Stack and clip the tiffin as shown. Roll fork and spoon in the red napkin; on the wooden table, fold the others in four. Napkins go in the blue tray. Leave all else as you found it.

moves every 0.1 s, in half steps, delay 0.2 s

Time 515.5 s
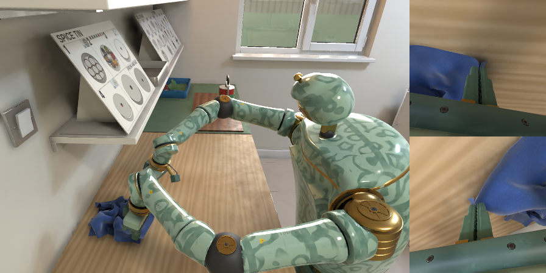C528 R452665443466593511459496409002e519595488 L452666391477597504479499402002e514618337

R560452499506508496500 L556444499502488506500
R558448499502506496500 L554442500502490504500
R556446499500506498500 L552442498500492504500
R556444499500506498500 L552440498500492504500
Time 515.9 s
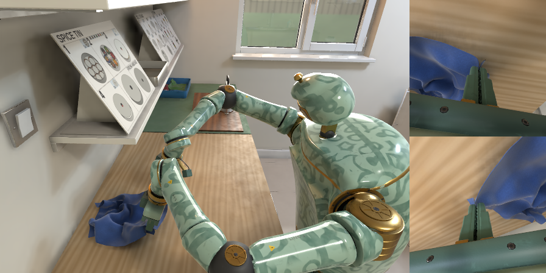C528 R466654443469594516454500411002e523585491 L465654391470595503489500401002e516612328

R556444497 L552440498500490502500
R556444497500504498500 L552440498500492502500
R554444500500504496500 L552440498500494502500
R554442498498504496500 L552440498500494502500
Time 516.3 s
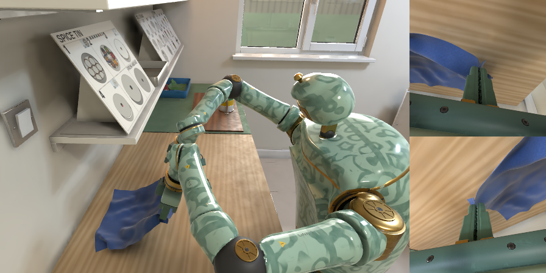C528 R477642443470594517451500413002e528576495 L475642391467594502494500400002e518602324

R554440496 L552438500
R552440498 L550438498498498498500
R552440498500500496500 L550438498498498496500
R552438498498500494500 L550436498500500496500
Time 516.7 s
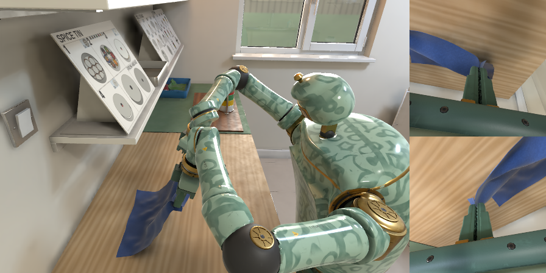C528 R486631442471594516450499413002e533568498 L485631391467594501497500400002e521591321

R550438498 L550436500500500496500
R550440498 L550438500500500496500
R550438498500500496500 L550436498500500496500
R552438498498500496500 L552436498500500496500
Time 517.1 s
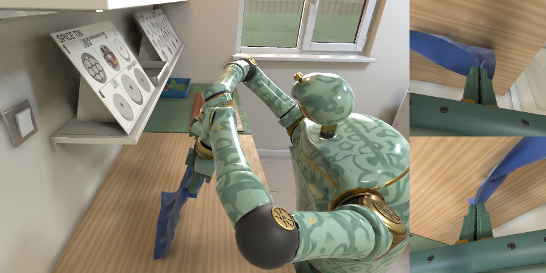C528 R497619442473595515450500413002e540561500 L495618391469595501497500400002e526579321

R552440496498500496500e524480507 L552438498500500496500e528454503
R552442498498500496500e512492507 L552440498498500496500e528456503
R550442498498500494500e508496508 L550440498498500494500
R546448500e510492504 L546446498500500494500
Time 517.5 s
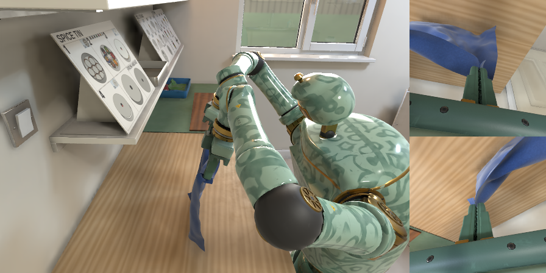C528 R508604442475596514450499413002e545557502 L507604390471596501497500400002e532569320

R540456500500500496500e510492502 L540454498500500496500
R528468499e506496500 L528466499
R518480499500502498500e500500498 L518480499500500498500
R508490500 L508490500
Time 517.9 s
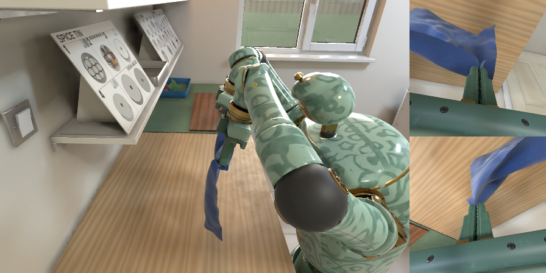C528 R516596442477596513450500413002e547556503 L514595390474596501497500400002e538562321

hold
hold
hold
hold
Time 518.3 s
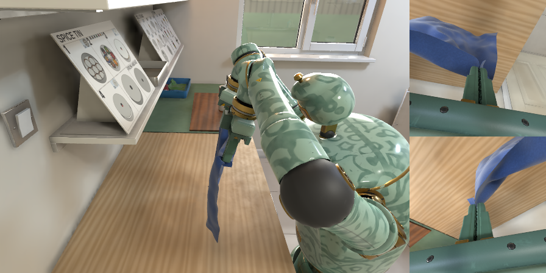C528 R516595442478597513450500413002e547556503 L514594390474597501497500400002e539561321

hold
hold
R502498500
hold
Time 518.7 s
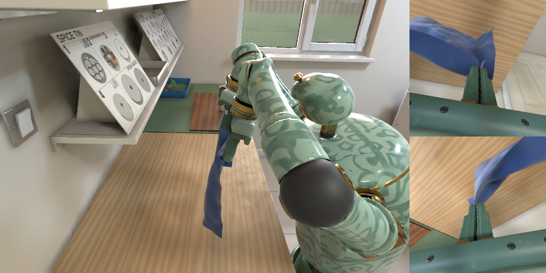C528 R516595442478597513450500413002e547556503 L514594390474597501497500400002e539561321

hold
hold
hold
hold
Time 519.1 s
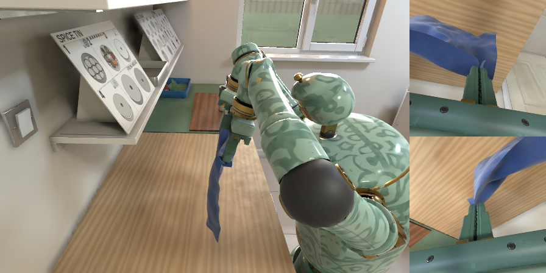C528 R516595442478597513450500413002e547556503 L514594390474597501497500400002e539561321

hold
hold
hold
hold
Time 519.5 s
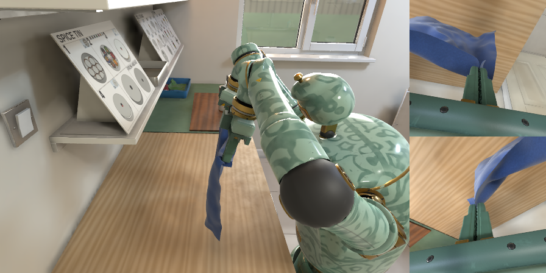C528 R516595442478597513450500413002e547556503 L514594390474597501497500400002e539561321

hold
hold
hold
hold
hold
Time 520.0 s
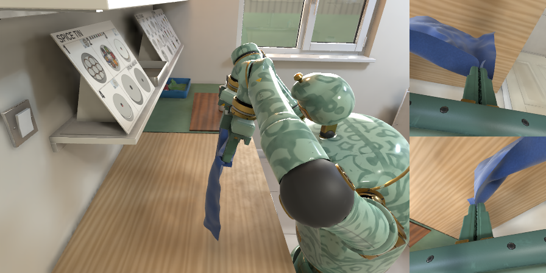C528 R516595442478597513450500413002e547556503 L514594390474597501497500400002e539561321

hold
hold
hold
hold
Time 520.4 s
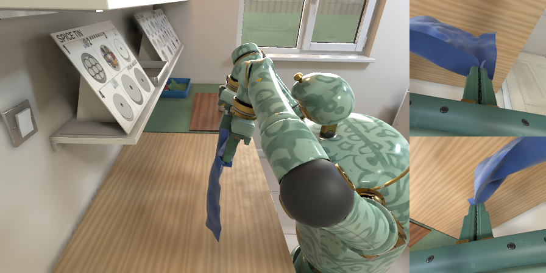C528 R516595442478597513450500413002e547556503 L514594390474597501497500400002e539561321

hold
hold
hold
hold
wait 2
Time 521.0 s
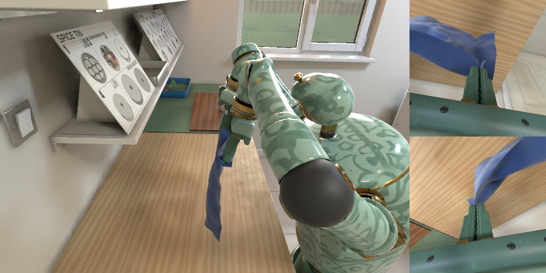C528 R516595442478597513450500413002e547556503 L514594390474597501497500400002e539561321

hold
R504504500 L504504500
R506512500 L506510500
R508522500 L510518498
R510532500 L512524497
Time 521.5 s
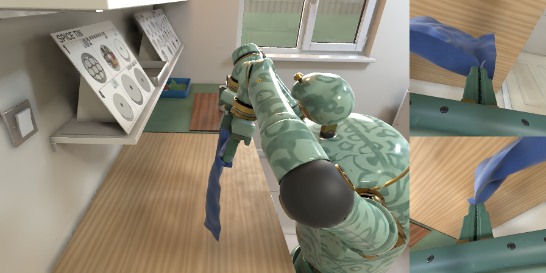C528 R517597442477597513450500413002e547556503 L515596390474597501497500400002e539561321

R512538501 L514530497
R512544501 L512536497
R508546502 L508538498
R500546500 L502538498
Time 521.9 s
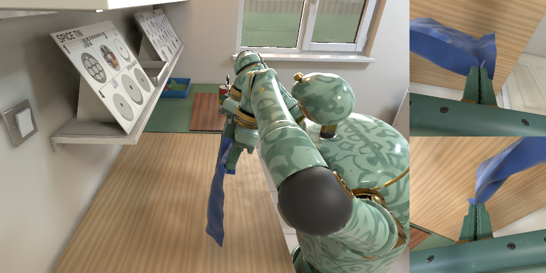C528 R519605442477597513450500413002e544560505 L517602389474597501497500400002e538564319

R490546500 L492538498
R482544501 L482538499
R474538501 L474536501
R468536501 L470534501
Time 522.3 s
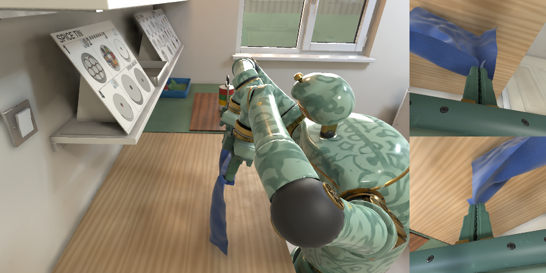C528 R517614442478597513450500413002e540565506 L515610389474597501497500400002e535568318

R464532502 L466530502e476534503
R462532502 L462530502
R462530502 L460530502
R462532504 L462532502
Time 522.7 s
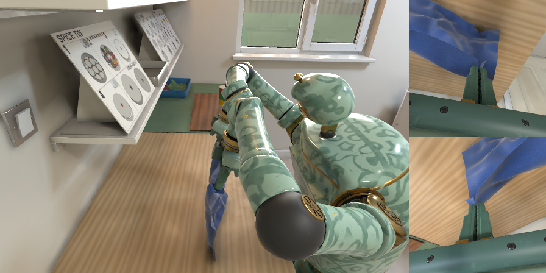C528 R510622442478597513450500413002e536570506 L508617389475597501497500400002e530575318

R462532502 L462532502
R462534502 L464532502
R464532502 L464534502
R464532504 L464534504
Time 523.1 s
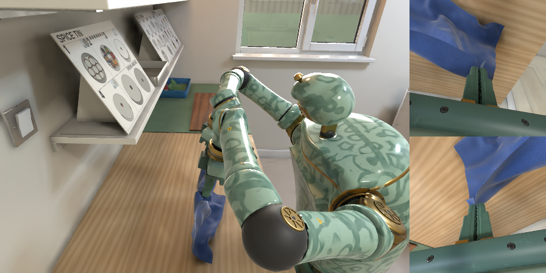C528 R500630442478597513450500413002e533574505 L499625389475597501497500400002e526581319

R464532502 L464534502
R464532502 L464532502
R464534502 L464532502
R464534502 L464532502e486540505
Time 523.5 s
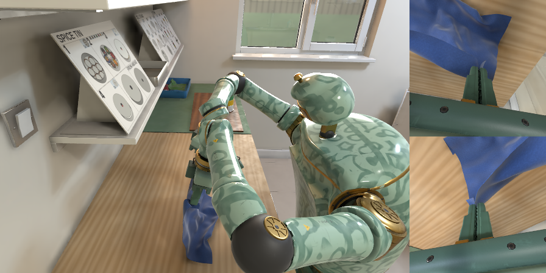C528 R493637443478597513450500413002e530578504 L491633390475597500497500400002e523588320

R464534502 L464532502
R464532502 L464534502
R466532502 L466534502
R466532502 L466534502
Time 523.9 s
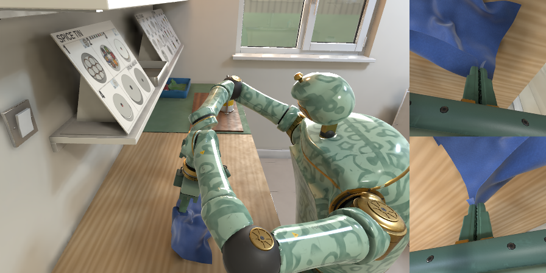C528 R485645443478597513450500413002e527583502 L483640390475597500497500400002e520596322

R468528501 L468530501
R472524501 L474524501
R482516501 L482516503
R490510500 L488510501
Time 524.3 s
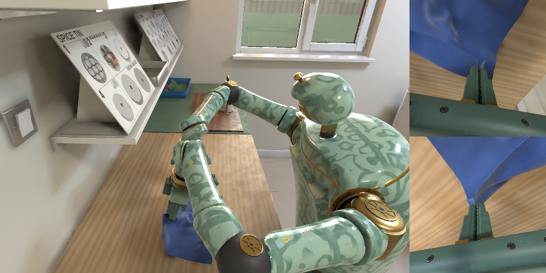C528 R478651443478597513450500413002e524587500 L477647390475597500497500400002e518601324

R496504500
hold
hold
R498498500 L498498500
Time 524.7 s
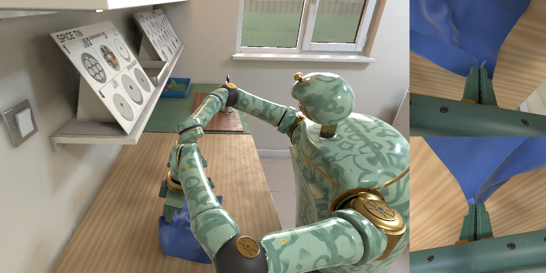C528 R477652443478597513450500413002e524588499 L475648390474597501497500400002e518603324

R492496500 L494498498
R484494499500500502500 L488498499500500502500
R480492497 L484496497
R474492497502500504500 L480496497500500504500
R470492495 L476496495500500504500
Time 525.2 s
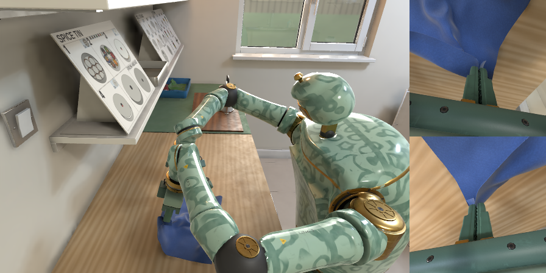C528 R475651443477596513450500413002e523588498 L473647390474596501497500400002e518603325

R466492496502500504500 L474496495500500504500
R466492496502500506500 L472496497500500506500
R466492498502500506500 L472496497500500506500
R468494497502500506500 L474498497500500506500
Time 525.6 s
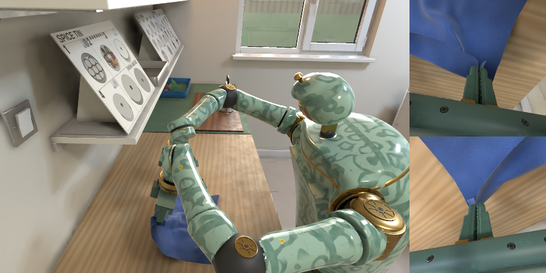C528 R467650442475596515450500413002e522588493 L467647389471596501496500400002e517604326

R470496497502500506500 L476498497500500506500
R474498497 L480498497500500506500
R482498499502500504500 L486498499
R490498498 L490498498500500504500
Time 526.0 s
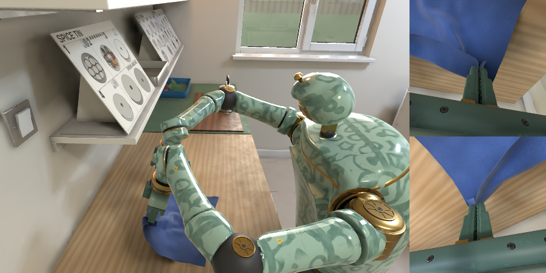C528 R460649441472595516450500413002e521589489 L462647388467595501496499400002e517605327

hold
R500498500
hold
hold
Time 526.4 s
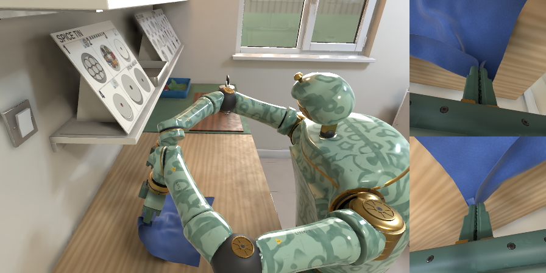C528 R458649441470594517450500413002e521589488 L460647388466594501496500400002e517605327

R506500500500504500500 L502500502500500498500
R512502501500506498500 L504502502500504498500
R522504503500508498500 L506504504500508496500
R530506503500510498500 L506506506500510494500
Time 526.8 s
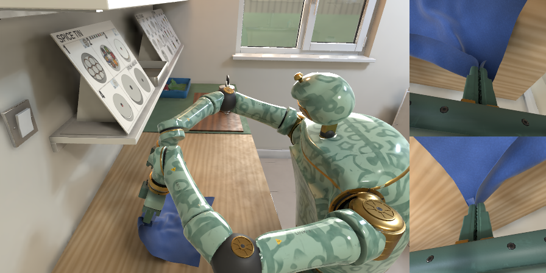C528 R459650441471594517449500414002e521589488 L460647388467594501495499400002e517606327

R538508502498512498500 L508506506500512492500
R542510504498514496500 L512506505500514492500
R544508502498512496500e503506518 L520504503500512494500
R546504500500510498500 L526502501500508496500
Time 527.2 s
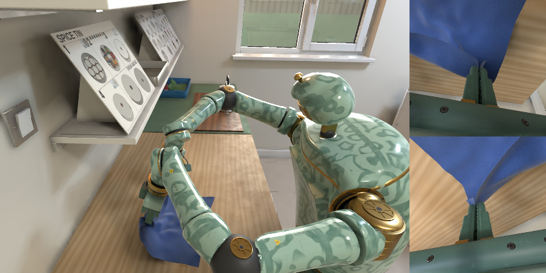C528 R467652442474595518442500419002e521589491 L462649389472596504486500401002e516607328

R544500496500506498500 L534500496500506496500
R544496492 L538496492
R544496492 L542496492
R544500492 L544498492
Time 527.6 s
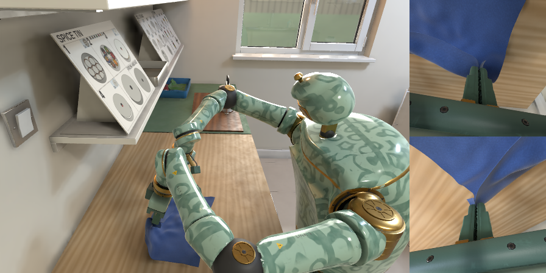C528 R477652441476595519438500421002e522588494 L469649389474597505482500402002e518607324

R542504492 L544504492
R540508492 L542508490
R538512492 L542514490
R538516492 L540516492498500498500
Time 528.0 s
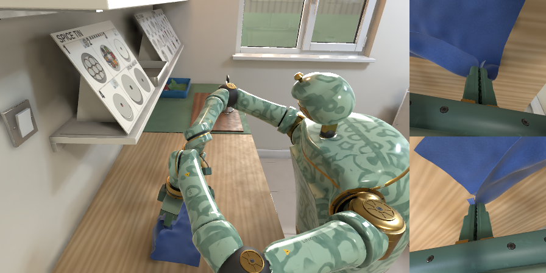C528 R484653440476595519438500421002e523588496 L477650387474597505482500402002e520606319

R536520494 L538522492498500496500
R534524494 L536524492500500496500
R532528495 L536530494500500494500e505520488
R530528493 L532532495500500494500
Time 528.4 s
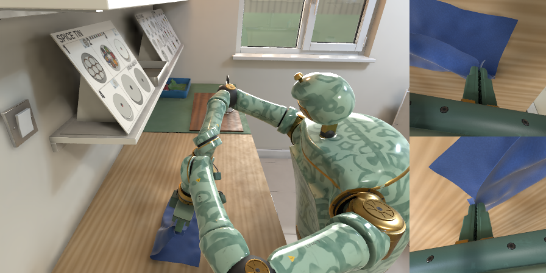C528 R492657439476595519438500422002e523589497 L485654386476597504482500402002e522607315

R528528495 L530534495498500494500
R526530495 L528534495498500494500
R524532495 L526536495500500494500
R520532495 L524536495500500496500
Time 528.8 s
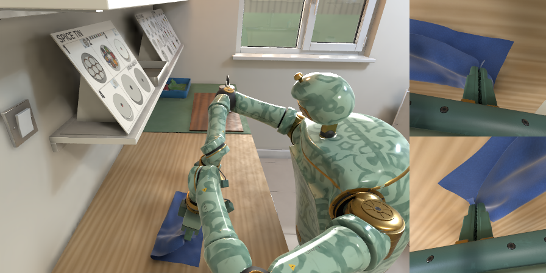C528 R498664437476595519438500421002e522593496 L492662384481598503482500402002e522611314

R516528497 L520534495500500496500
R514526497 L516528497
R510518498 L510520498
R506512500 L506514498
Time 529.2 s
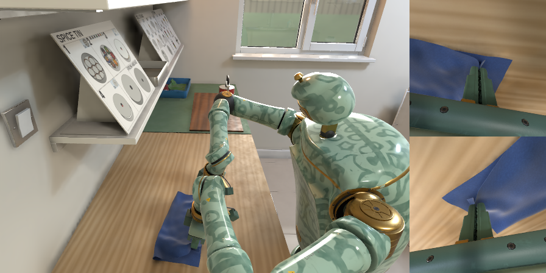C528 R501670437476595519438500421002e521596495 L496669384483598503482500402002e523615312

L504506500
R502500500
hold
hold
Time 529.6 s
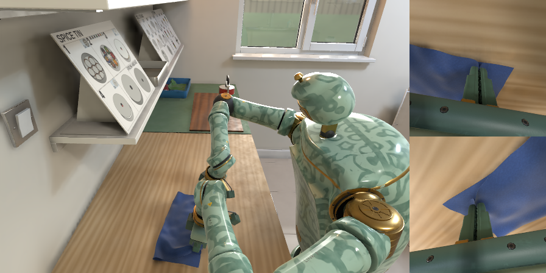C528 R502671436476595519438500421002e520597495 L496671383483598503482500402002e524616312

hold
L500500500
R500500500
R500502500 L502502500
L502502500
hold
R500500502 L500502500
hold
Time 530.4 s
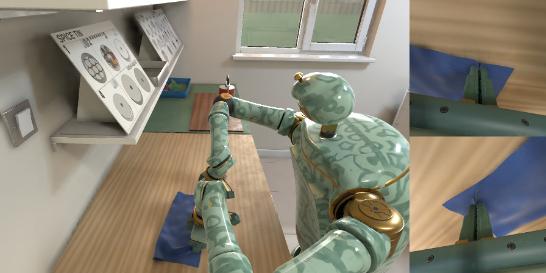C528 R502672436476595519438500421002e520597495 L496671383483598503482500402002e524617312

R502502502500502502511 L500502500500500500511
R504500504 L500500496
R508500508502500500507 L500500490500500500509
R506498508 L500500490
